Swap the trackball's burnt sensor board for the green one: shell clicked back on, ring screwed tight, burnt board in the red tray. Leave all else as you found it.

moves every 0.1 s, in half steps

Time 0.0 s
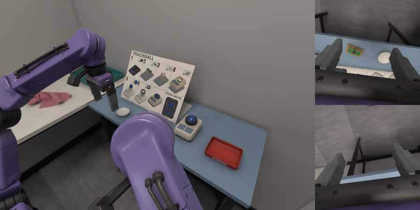C537 R496590284500600500422500562094e526570213 L449580364500600500421500562094e382562329

hold
R500496500 L500496500
R500488500e500490500 L500488500e500490500
R500476500e500476500 L500476500e500476500
R500464500e502462501 L500462500e497460501
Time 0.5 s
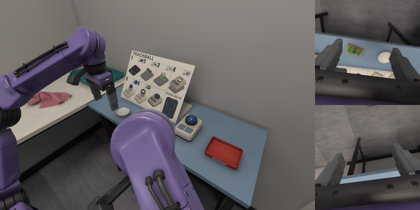C537 R496589284500600500422500562094e526569214 L449578364500600500421500562094e382561329

R500450500e500450500 L500450500e500448500
R500438500e496440500 L500436500e503442497
R500428500e492434499 L500428500e509438493
R498430499e494436499 L500430500e507438494
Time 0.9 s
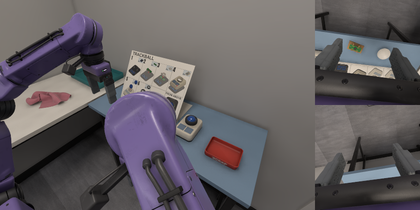C537 R496580284500600500422500562094e526560213 L449569364500600500421500562094e383552328

R498436499e496438498 L500436500e503440497
R500440500e500442500 L498440499e500442500
R500444500e500444500 L500444500e497444501
R500442500e500444500 L500444500e500444500
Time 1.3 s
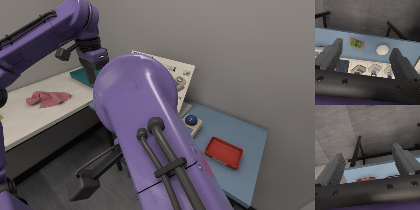C537 R496570284500600500422500562094e525551214 L449559364500600500421500562094e383543328

R500444500e500444500 L500446500e498444499
R500442500e500444500 L500444500e500442500
R500442500e500442500 L500442500e500442500
R500442500e500442500 L500440500e500442500
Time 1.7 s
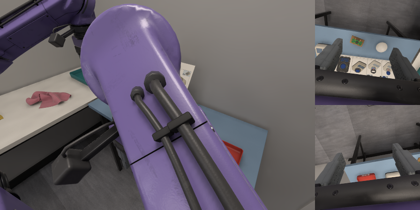C537 R496562284500600500422500562094e525542214 L449552364500600500421500562094e383534328

R500442500e500442500 L500442500e500442500
R500444500e501442498 L500442500e500442500
R500442500e500442500 L500442500e500442500
R500444500e501442498 L500442500e497442501
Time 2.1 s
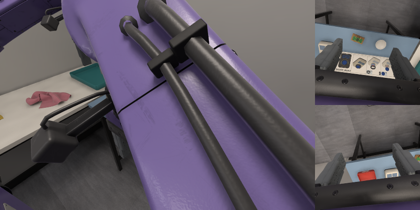C537 R496552284500600500422500562094e525533213 L449542364500600500421500562094e384525328

R500442500e503442499 L500444500e497442501
R500442500e503442499 L500442500e497442501
R500446500e504444500 L500446500e495442502
R500454500e509448499 L500454500e491444507
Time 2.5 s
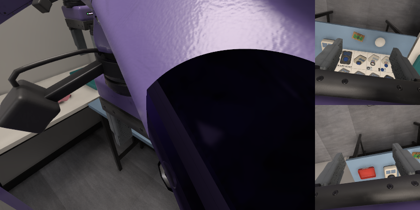C537 R496543284500600500422500562094e525524213 L449533364500600500421500562094e383516328

R500466500e508462501 L500466500e491458505
hold
hold
hold
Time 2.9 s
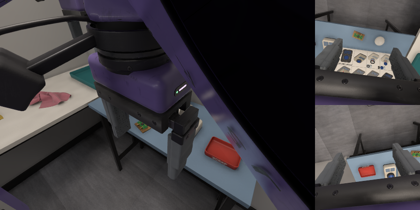C537 R496539284500600500422500562094e527519214 L449529364500600500421500562094e382511329

hold
B503500501
B513500503
R500500500 L500500500 B528500506
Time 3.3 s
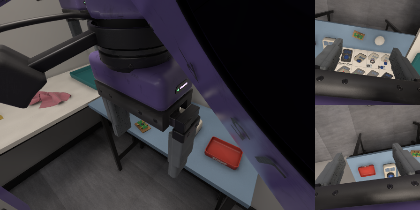C537 R496539285500600500421500562094e528519215 L449528364501600500421500562094e383511330

B542500509
B553501511
B561501514
B565501514
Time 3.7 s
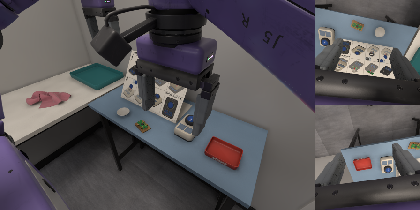C537 R508539303500600500419500559094e540519234 L458529382500600500419500559094e392511344

B565501513
B560501512
B552500510
B540500507
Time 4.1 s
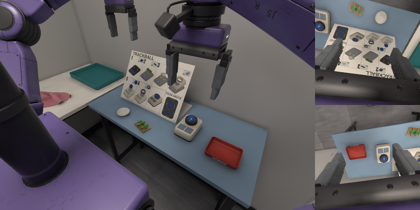C537 R520540326500600500418500557094e555519258 L468529403500600500417500556094e403511363

B526500506
hold
hold
hold
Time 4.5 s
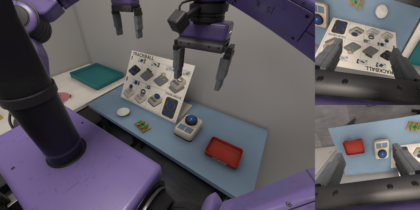C537 R524540333500600500417500556094e559519264 L470529409500600500417500556094e406511368

hold
hold
hold
hold
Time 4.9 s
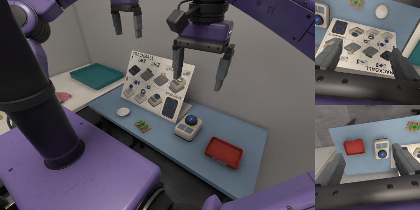C537 R523539332500600500417500556094e559519264 L470529408500600500417500556094e406511368

hold
R502514510500504500500
R508534527500510500500
R517560553500520500500
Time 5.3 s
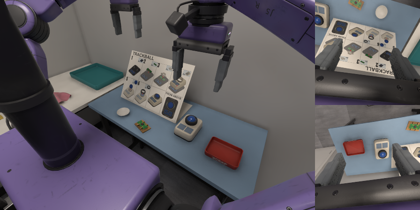C537 R523541333500600500418500557094e559519265 L470528407500600500417500556094e406511368

R521576572500530500495e520528550
R525588589500540500500e520530561
R527592599500548500491e515530567
R530594604502554501500e510528569
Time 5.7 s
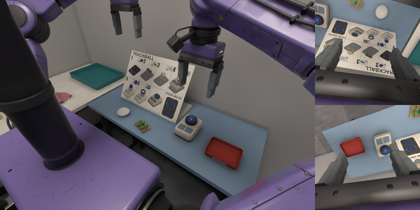C537 R526552343500600499428500569083e562523274 L470528408500600500417500556094e406511368

R531596607503560499495e502528571
R531598605503562499500e498528571
R530600604503564499500e494528571
R529602599503564499500e492530570
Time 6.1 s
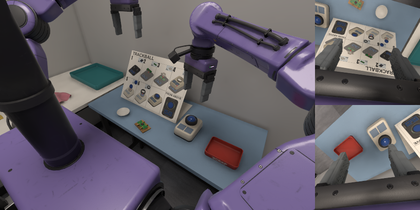C537 R531566360500600499453501588078e562528285 L470528408500600500417500556094e406511368

R527608594503564499500e491532568
R525614585503562499500e492536564
R522622575503558499497e495540559
R519626558503552499500e499542549
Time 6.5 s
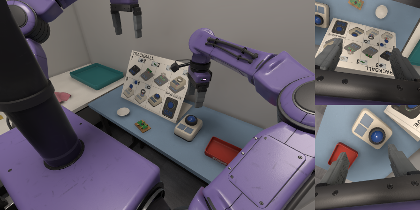C537 R536586375500600499488501599075e560533296 L470528408500600500417500556094e406511368

R514624543503544499500e502544540
R508608527502534501500e506538527
R504584515502524501500e507530518
R501552507
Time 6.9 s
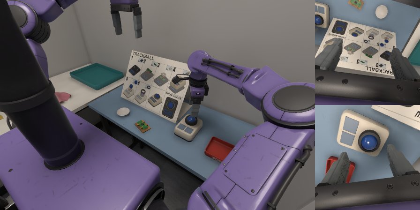C537 R538603381500600499509501600075e561539301 L470528408500600500417500556094e406511368

hold
hold
hold
hold
